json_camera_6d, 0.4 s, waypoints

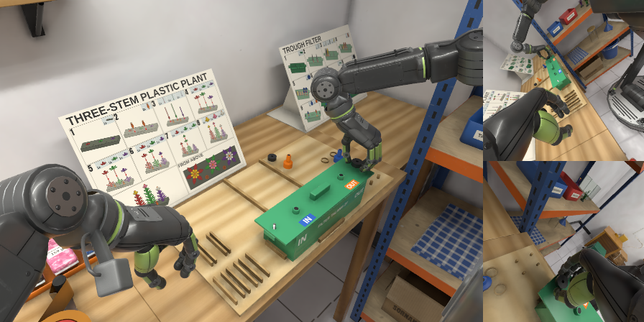R 295 -1 840, 1 80 60, 92 23 -32, 24, tips 15 25 124, 21 64 126, 4 64 125, -12 62 122, -27 63 109. L -101 161 474, 1 80 59, -73 41 -54, 20, tips 15 -30 124, 24 -64 126, 6 -65 126, -10 -40 66, -21 -39 60. Base. Camera 614, 0 -80 -60
{"right": {"position": [0.295, -0.001, 0.840], "rotation": [0.389, -0.556, 0.734, 0.921, 0.226, -0.317], "gripper": 0.024, "thumb": [0.015, 0.025, 0.124], "index": [0.021, 0.064, 0.126], "middle": [0.004, 0.064, 0.125], "ring": [-0.012, 0.062, 0.122], "little": [-0.027, 0.063, 0.109]}, "left": {"position": [-0.101, 0.161, 0.474], "rotation": [0.678, 0.433, -0.594, -0.735, 0.406, -0.543], "gripper": 0.020, "thumb": [0.015, -0.030, 0.124], "index": [0.024, -0.064, 0.126], "middle": [0.006, -0.065, 0.126], "ring": [-0.010, -0.040, 0.066], "little": [-0.021, -0.039, 0.060]}, "base": [0.000, 0.000, 0.000]}

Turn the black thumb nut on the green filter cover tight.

{"right": {"position": [0.296, 0.001, 0.841], "rotation": [0.943, -0.205, 0.261, 0.332, 0.562, -0.757], "gripper": 0.004, "thumb": [0.017, 0.044, 0.119], "index": [0.020, 0.053, 0.122], "middle": [0.004, 0.060, 0.123], "ring": [-0.012, 0.058, 0.122], "little": [-0.027, 0.060, 0.109]}, "left": {"position": [-0.101, 0.161, 0.474], "rotation": [0.678, 0.431, -0.595, -0.735, 0.406, -0.544], "gripper": 0.020, "thumb": [0.015, -0.029, 0.124], "index": [0.024, -0.063, 0.126], "middle": [0.006, -0.065, 0.126], "ring": [-0.010, -0.040, 0.066], "little": [-0.021, -0.039, 0.060]}, "base": [0.000, 0.000, 0.000]}
